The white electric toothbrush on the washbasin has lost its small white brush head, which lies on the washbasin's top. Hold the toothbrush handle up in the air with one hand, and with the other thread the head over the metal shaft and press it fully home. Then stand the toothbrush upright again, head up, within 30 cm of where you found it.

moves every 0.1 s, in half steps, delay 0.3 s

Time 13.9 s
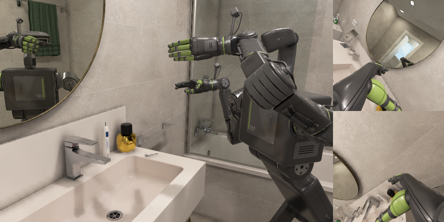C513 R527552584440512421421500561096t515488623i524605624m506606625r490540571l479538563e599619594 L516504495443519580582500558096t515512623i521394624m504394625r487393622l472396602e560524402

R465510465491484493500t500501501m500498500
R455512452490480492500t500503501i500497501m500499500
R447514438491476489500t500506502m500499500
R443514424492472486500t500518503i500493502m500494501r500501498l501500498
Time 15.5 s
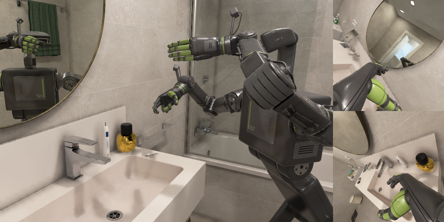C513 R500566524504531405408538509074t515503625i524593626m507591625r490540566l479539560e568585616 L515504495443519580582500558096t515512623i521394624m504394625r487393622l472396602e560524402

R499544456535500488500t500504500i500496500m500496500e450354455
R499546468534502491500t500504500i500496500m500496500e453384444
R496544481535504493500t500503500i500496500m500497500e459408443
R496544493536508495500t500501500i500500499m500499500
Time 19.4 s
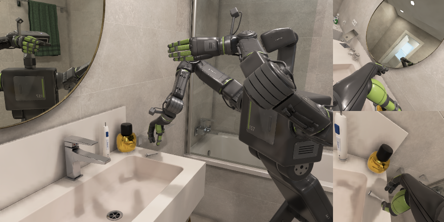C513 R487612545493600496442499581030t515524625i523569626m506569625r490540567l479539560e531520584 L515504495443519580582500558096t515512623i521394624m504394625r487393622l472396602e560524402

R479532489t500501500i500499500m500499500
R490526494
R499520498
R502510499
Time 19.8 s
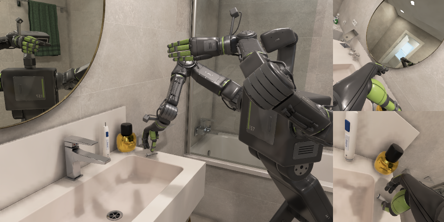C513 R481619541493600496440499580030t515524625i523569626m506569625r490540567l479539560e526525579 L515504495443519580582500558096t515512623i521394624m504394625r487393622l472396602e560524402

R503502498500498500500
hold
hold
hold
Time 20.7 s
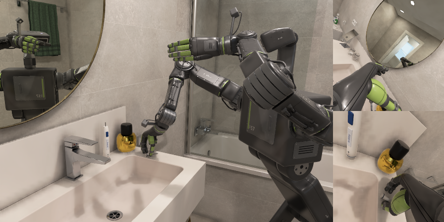C513 R480624541493600496439499580028t515525625i523568626m506568625r490540567l479539560e523528577 L515504495443519580582500558096t515512623i521394624m504394625r487393622l472396602e560524402

R503506498
R503496498
Rm500501501
hold
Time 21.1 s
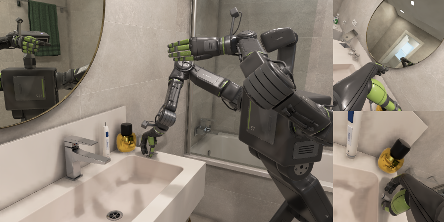C513 R480625541492600496439499580028t515525625i523568626m506568625r490540567l479539560e522529576 L515504495443519580582500558096t515512623i521394624m504394625r487393622l472396602e560524402

hold
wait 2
R503500498t500506500i500494500m500494500
hold
Rt500506500i500494500m500494500
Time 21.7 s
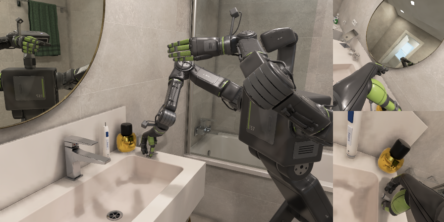C513 R480625541493600496439499580028t515525625i523568626m506568626r490540567l479539560e522529576 L515504495443519580582500558096t515512623i521394624m504394625r487393622l472396602e560524402

Rt500505500i500494500m500494500
Rt500505500i500494500m500494500
Rt500505500i500494500m500494500
Rt500501500i500498500m500494500
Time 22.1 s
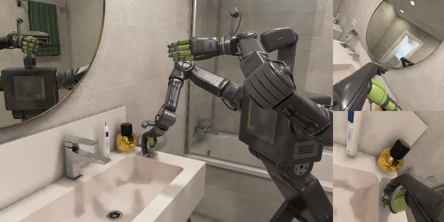C513 R480625541493600496439499580015t515532625i523561626m506563626r490540567l479539560e522529576 L515504495443519580582500558096t515512623i521394624m504394625r487393622l472396602e560524402

Ri500499499m500494500
Rt500505498i499495498m500499499
Rt501512497i499493498m500498498r500501498l500500498
Rt501517495i499491498m499495497r500500497
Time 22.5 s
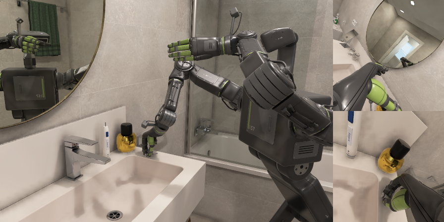C513 R480625541492600496439499580009t515534625i524558626m506556626r490540567l479539560e522529576 L515504495443519580582500558096t515512623i521394624m504394625r487393622l472396602e560524402

Rt502517494i498491497m499494497r500500497l501500497
R503500501i498490497m499493497r500500497
R503498501r500500497l501501497
R504482502t502515495i498490496r500500497
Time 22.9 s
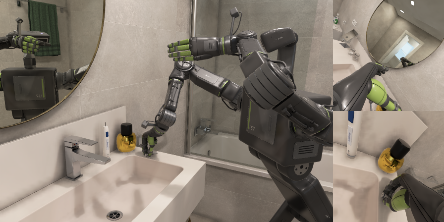C513 R480625541493600496439499580006t515536625i524557626m506556625r490540564l479539558e522529576 L515504495443519580582500558096t515512623i521394624m504394625r487393622l472396602e560524402

R507462508498500501500
R512446516493494504500r500500497l500500498
R519442524488486507500
R523454531484480512500
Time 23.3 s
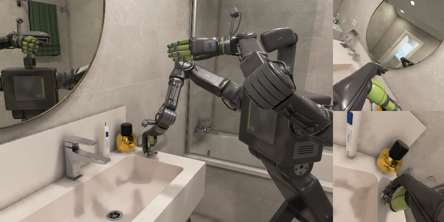C513 R480623541493600496439499580005t514536624i524556626m506556625r490540561l479540555e523528577 L515504495443519580582500558096t515512623i521394624m504394625r487393622l472396602e560524402

R525470534480476514500r499501498l500501498
R520480530479476512500
R518484526481478511500
R516488516484480512500r500501499l500501499e583586572
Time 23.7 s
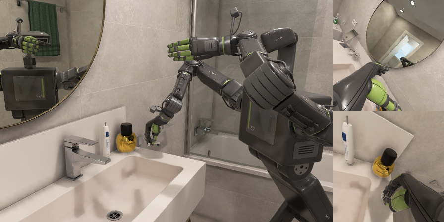C513 R484612548487598485431502572005t514536624i524556626m506556625r491540558l479540553e535526593 L516504495443519580582500558096t515512623i521394624m504394625r487393622l472396602e560524402

R514492503487484510500e557534536
R511490503491486508500e539486511
R510490506491488505500m500493496r500502499
R510492508491490505500
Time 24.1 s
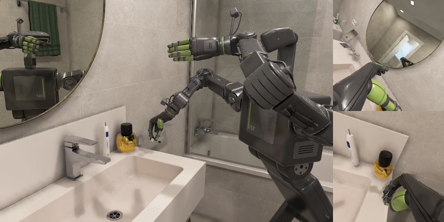C513 R487609553483594469420505559005t514536624i524556626m506556625r490541557l478541551e555543614 L515504496443519580582500558096t515512623i521394624m504394625r487393622l472396602e560524402

R517492497491486508500
R526488477487478510500e533476501
R525490464492482507500
R515496463499492503500
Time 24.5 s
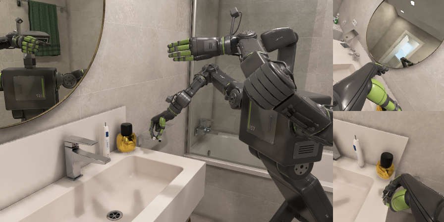C513 R488608554482591462414504551005t514536624i524556626m506556625r490543556l478542551e563537615 L515504495443519580582500558096t515512623i521394624m504394625r487393622l472396602e560524402

R508500463503498498500
R505500462503500498500
R505500462504500500500
R505500462504498500500
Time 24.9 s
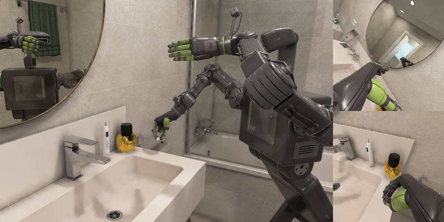C513 R493607547482588456409503542005t514536624i524556626m506556625r490543556l478542551e565537616 L516504495443519580582500558096t515512623i521394624m504394625r487393622l472396602e560524402

R506500464506500499500e470684485
R507500461506502499500e463684457
R506498452506500499500t504516495e451636441
R507500449506500499500
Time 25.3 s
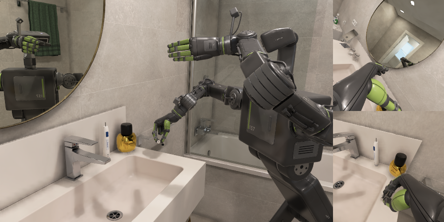C513 R494608539484590459409503542005t514536624i524556626m506556625r490543556l478542551e559558617 L515504495443519580582500558096t515512623i521394624m504394625r487393622l472396602e560524402

R507500449506500499500
R510502436511500498500e431550423
R512504411514500496500e408546389
R512504402514500496500e406520386
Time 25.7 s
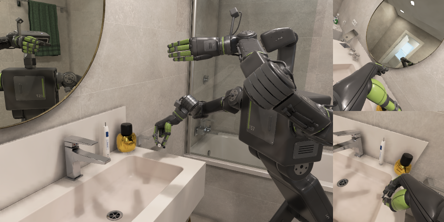C513 R495608530485592463410503543005t515535625i524556626m506556625r490543556l478542551e549589606 L515504495443519580582500558096t515512623i521394624m504394625r487393622l472396602e560524402

R513504408511500496500e414468411
R514504417511500496500e416422434
R515506416513502495500e416400422
R515508407516502495500e425404398
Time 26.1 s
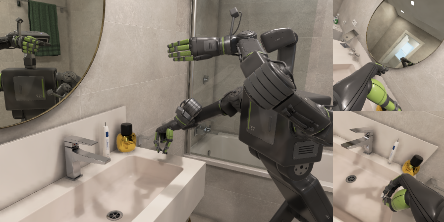C513 R497610511488595472410501543005t515536625i524556626m506556625r490543556l478542551e532598585 L515504495443519580582500558096t515512623i521394624m504394625r487393622l472396602e560524402

R516506397516502495500e441416377
R516506395516500495500e462436369
R516510395516500495500e478446373
R515516400513500495500e493444379
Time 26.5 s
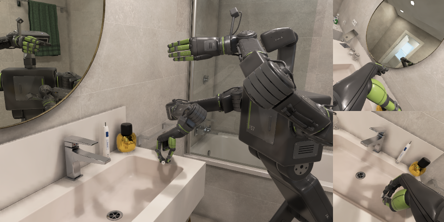C513 R500612492491598482410500545005t515536625i524556626m506556625r490543556l478542551e514579565 L515504495443519580582500558096t515512623i521394624m504394625r487393622l472396602e560523402

R514526417508500498500e503456400
R511536437503500498500e509472425
R508536458e509482448
R503530475e507494468
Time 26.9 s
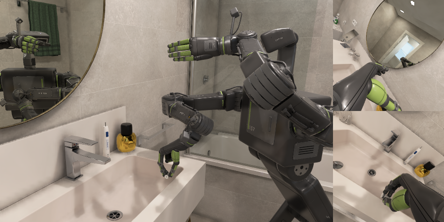C513 R503615469494600492411498545005t515536625i524556626m506556625r490543556l478542551e509565537 L515504495443519580582500558096t515512623i521394624m504394625r487393622l472396602e560524402

R503516486e504504484
R502502496e501504495
hold
hold
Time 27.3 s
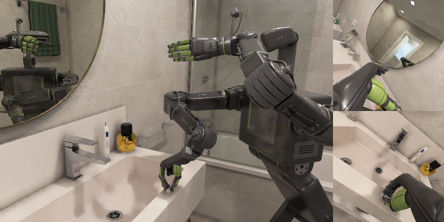C513 R504623461495600493411499545005t515536625i524556626m506556625r490543556l478542551e511561524 L515504495443519580582500558096t515512623i521394624m504394625r487393622l472396602e560523402

hold
hold
hold
R499498503
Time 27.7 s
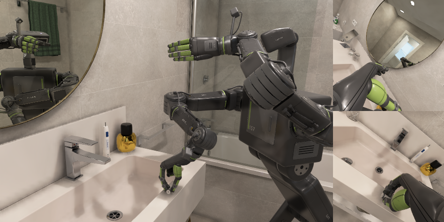C513 R504623460495600493411499545005t515536625i524556626m506556625r490543556l478542551e511562524 L516504495443519580582500558096t515512623i521394624m504394625r487393622l472396602e560523402

R500498504
hold
hold
hold
R500500500
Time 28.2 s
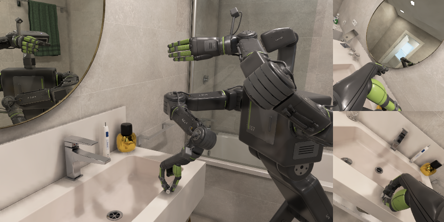C513 R504623461495600493411499545005t515536625i524556626m506556625r490543556l478542551e511562524 L515504495443519580582500558096t515512623i521394624m504394625r487393622l472396602e560523402

R500504500
R501506502
R501506502
R501506502t502516495m500494498
R501506502
R503506501
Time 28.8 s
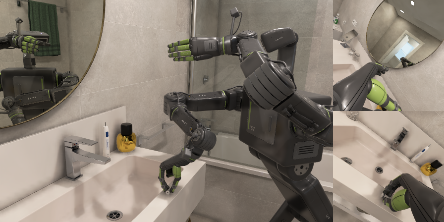C513 R503624461495600493411499545005t515536625i524556626m506556625r490543556l478542551e511562524 L515504495443519580582500558096t515512623i521394624m504394625r487393622l472396602e560523402

R503498501
hold
hold
hold
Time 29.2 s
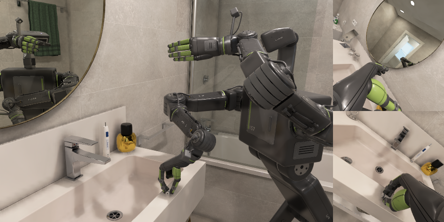C513 R503625461495600493411499545005t515535625i524556626m507556625r490543556l478542551e511563524 L516504495443519580582500558096t515512623i521394624m504394625r487393622l472396602e560523402

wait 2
Rt502512496i498493498m499495497
Rt501504499i499498499m500498499
Rt500499500i500501500m500501500
Rt500497500i500503500m500503500
Rt500495500i500505500m500505500
Rt501487499i500514499m500515499r500498504l500498504
Rt501490500i500511500m500512500l500499503
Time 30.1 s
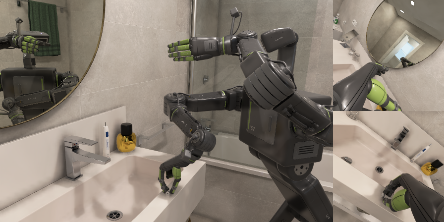C513 R503625461495600493411499545008t514534625i524557626m507557626r490543556l478542551e511563524 L515504495443519580582500558096t515512623i521394624m504394625r487393622l472396602e560523402

Rt500494500i500507500m500507500r500498507l501498506
Rt500499500r500500504
Rr500500504l500500503
R501496502t500501500l500500502
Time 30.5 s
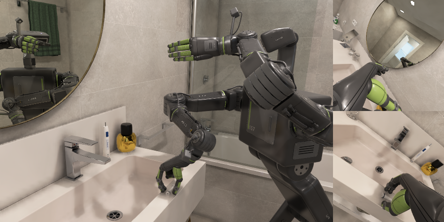C513 R503625461495600493411499545030t515524624i524569625m507570625r490541559l478540554e511563524 L515504495443519580582500558096t515512623i521394624m504394625r487393622l472396602e560523402

R503486501r500500502
R503474501
R503460501r500499501l500500501
R501450502r500499501e500460500 Le498502501
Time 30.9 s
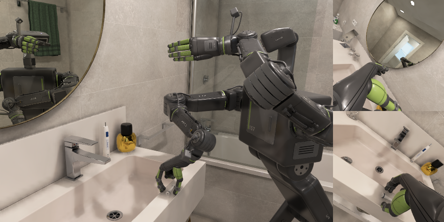C513 R503625461495600493411499545033t515523625i524570626m507571625r490541564l478539558e511563524 L515504495443519580582500558096t515512623i521394624m504394625r487393622l472396602e560523402

R501450502e502446496
R501456502e505442497
R503472501
hold
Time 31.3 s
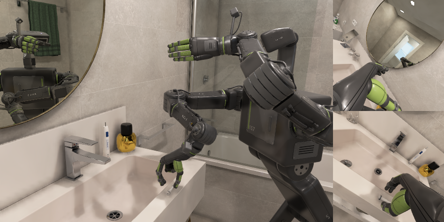C513 R504617461495600493411499545032t515523625i524570626m507571625r490540566l478539559e510558525 L515504495443519580582500558096t515512623i521394624m504394625r487393622l472396602e560523402

hold
hold
hold
hold
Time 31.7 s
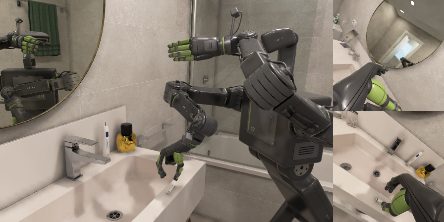C513 R504611461495600493411499545032t515523625i524570626m507571625r490540566l478539560e511550525 L516504495443519580582500558096t515512623i521394624m504394625r487393622l472396602e560524402

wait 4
Rt500497501i500504501m499501501r500500501
Rt500487502i499515502m499510502r500497509l500500502
Rt500475501i498525501m499522502r498510538l501499523
Rt500471498i497525498m498527500r497538553l498520545
Rt500478496i498519496m498524498r497565540l492555541
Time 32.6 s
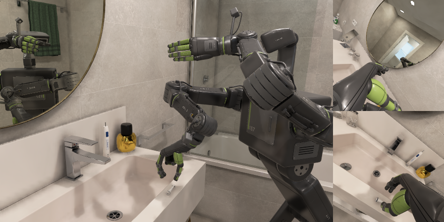C513 R504611461495600493411499545036t515521625i524573627m506572626r490540567l478539560e511550525 L515504495443519580582500558096t515512623i521394624m504394625r487393622l472396602e560524402

Rr499555515l492560518
Rr501525500l496537498
Rr500510498l501514495
Rr500505499l501508496
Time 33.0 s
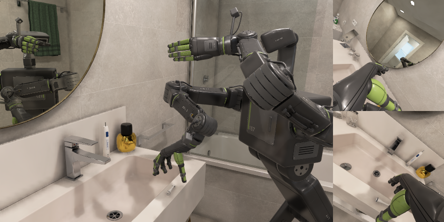C513 R504611461495600493411499545096t515490624i521603625m504603626r487589624l473577610e511550525 L515504495443519580582500558096t515512623i521394624m504394625r487393622l472396602e560524402

hold
hold
Li501500500r500505501
Lm501500500r500528499l501515506
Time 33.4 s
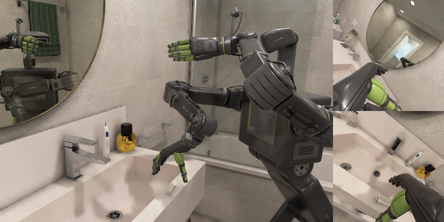C513 R504611461495600493411499545096t515488623i521606624m504606626r487606622l472603603e511550525 L515504495443519580582500558096t515512623i521394624m504394625r487393622l472396602e560524402

Li502500500m502500500r501559478l505546502
Lr502557452l507562477
Lr503531449l505544453
Lr501506469l502515461
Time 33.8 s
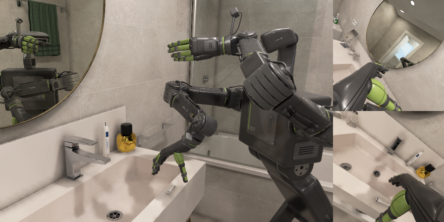C513 R504611461495600493411499545096t515488623i521606624m504606626r487607621l472604602e511550525 L515504495443519580582500558096t515512623i522395624m505394625r487415622l473407607e560524402

Ll500500480
hold
Ll501500498
Ll501500499
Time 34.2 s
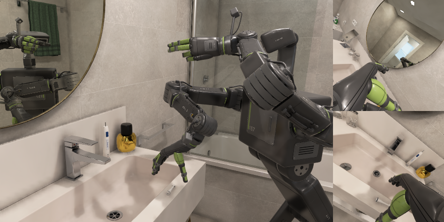C513 R504611461495600493411499545096t515488623i521606624m504606626r487607621l472604602e511550525 L515504495443519580582500558096t515512623i523394624m506394625r490460567l478461564e560524402

hold
R498496504499502503500t500516502i500485502m500490500r500489500l500492504 Lt500490501i500514501m500511500
R490494511497504507500t500517502i500484502m500489500r500488500l500491505 Lt500488501i500515501m500512500
R481492518492506510500t500514500i500487500m500489499r500488500 Lt500487501i500512500m500512500
R473490525489510513500t500509499i500491499m500489499r500488500l500493503 Lt500488500i501511500m500512500
R466488532489512516500t500504500i500498500m500490500r500495500l500491503 L502504499497502499500t500488500i501512500m500512500
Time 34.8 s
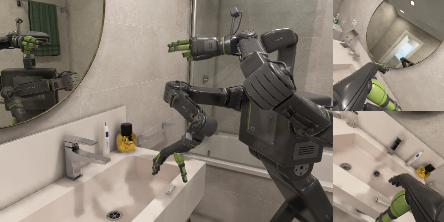C513 R503611461495600493411499545095t515492624i521601625m504603626r488604622l472602603e511550525 L515504495443519580582500558096t515509624i523399625m506397625r490460566l479461560e560524402

R459484536485514518500t500503500i500497500m500495500r500495500l500495502 L502516487491504501500t500488500i500512500m500512500
R457484537482514520500t500504500m500501500r500497500l500496500 L501528474486508499500t500489500i500512500m500512500
R455484538483514522500t500508500i500496500m500501500e497492546 L501540462480512498500t500490500i500505500m500512500
R455484538486514523500t500502500i500499500m500498500l500499500 L501550455473514498500t500491500i500506500m501505500
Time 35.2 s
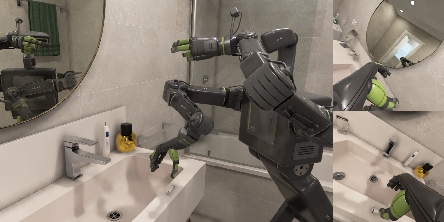C513 R497610466484598486415494552064t515508624i521586625m504587625r488588622l472591609e510550531 L515505495444520580582500557062t515492624i524417626m506414625r490460566l479461560e560524402

R454484537483516522500t500497500 L503558450470516497500t500497500m501505500
R455486538483516522500t500496500i500501500 L501562448468516498500t500497500m500503500
R456486540483516522500 L500564446467516496500t500496499i500503499m500503499r500500499l500500499
R457488542483516522500 L499566447467518496500t501485496i499507498m499507497r500500497l500500498
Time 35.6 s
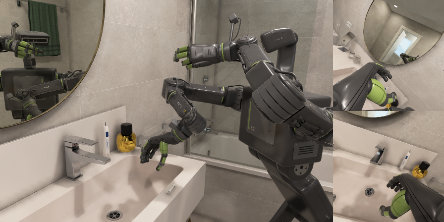C513 R486606474467592477422488562056t515513624i521583626m504587625r488585622l472587609e509548541 L515514487451533581586507550037t515479625i524428626m506428625r490460566l479461560e564530392

R462488541483514522500e503506536 L500564449467518496500t500499500i500499500m500500501r501500500l501500500
R465488542483514522500e504502530 L498564450466518497500i500497501m500498501r500500501l500500501
R467490543483516522500 L498566454467518499500l500500501
R470492543483516522500 L498568457468516498500
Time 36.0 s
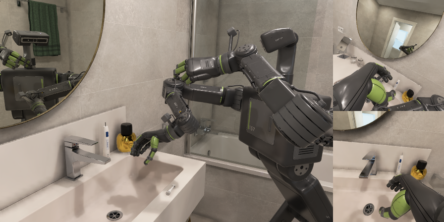C513 R475603483450581471433485572060t515510624i521584626m504585625r488585622l472587609e509551550 L516530475462553576592515535024t515472623i524434624m506433624r490460565l478461559e572539379

R473494544483516522500e504538535 L495570461467516496500
R477496544483514522500e507560540 L494570466466518497500e519520484
R483498545483514522500e511574542 L494572474466518497500e513514487
R487500548483516522500e516580539 L492572479467516499500
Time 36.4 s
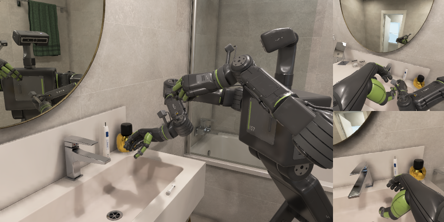C513 R467601492433567468444484582060t515510624i521584626m504585625r488585622l472587609e510552557 L515545464473571565596520519030t515475624i524431625m506431625r490460566l478461560e580546372

R492504549483516522500e522580541 L490576483467516496500
R497504550481514523500e530582538 L488578488467518496500
R503506552481514523500e536584537 L486580497468518498500
R506508552483516522500e541584534 L482584506467516499500
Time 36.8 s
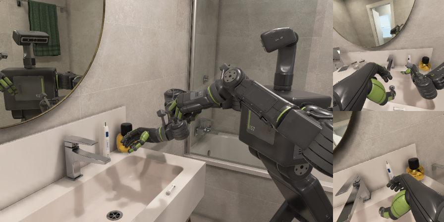C513 R461600502420551469457487589060t515510624i521584626m504585625r488585622l472587609e512567567 L514562457482586548598520500030t515475624i524431625m506431625r490460566l478461560e582550370

R506506550483516522500e544578527 L480586514467516499500
R506506545485514521500e544568523 L482588520468518498500
R506506541487512517500e541560518 L480590521467516496500
R505504532489510513500e535548512 L480582521470514497500
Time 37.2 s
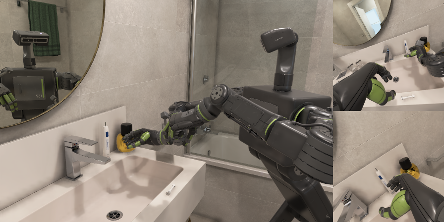C513 R461601514410533473469493595060t515510624i521584626m504585625r488585622l472587609e520585575 L511581455490596528597515483030t515475624i524431625m506431625r490460566l478461560e578554372

R504502523492506510500e529536506 L483570519474514499500
R504500514495504508500e520524502 L488556514479512501500
L493544511486508499500
L495528508490504499500
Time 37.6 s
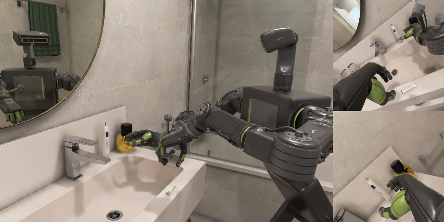C513 R461602523404519479478499598060t515510624i521584626m504585625r488585622l472587609e529598580 L506601459495600505595506468030t515475624i524431625m506431625r490460566l478461560e567558380

L499510503496502500500
hold
hold
hold
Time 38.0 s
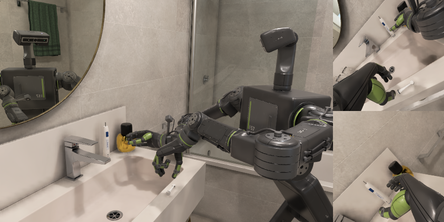C513 R462603525403516480480500598060t515510624i521584626m504585625r488585622l472587609e531601580 L504612461496600493592501461030t515475624i524431625m506431625r490460566l478461560e562560386

hold
hold
R503496498 L503496498
hold
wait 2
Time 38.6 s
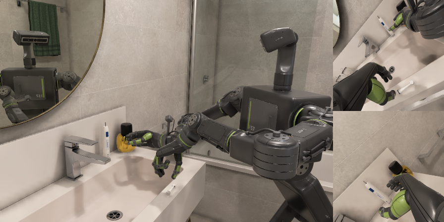C513 R462603525403516480480500598060t515510624i521584626m504585625r488585622l472587609e531601580 L504612461496600492592501461030t515475624i524431625m506431625r490460566l478461560e562560386

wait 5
R489500502500502500500t500502500i500499500r500498500l500499500e503510493 L503504498
R473500505500504500500t500507500i500497500m500498500r500497500l500497500e506520487 L505512497500498500500
R458502508498506501500t500502500i500499500m500499500r500497500e508526481 L508520498500496500500
R448502510498506501500t500507500i500497500m500497500r500496500l500496500e509528476 L508524498500496500500
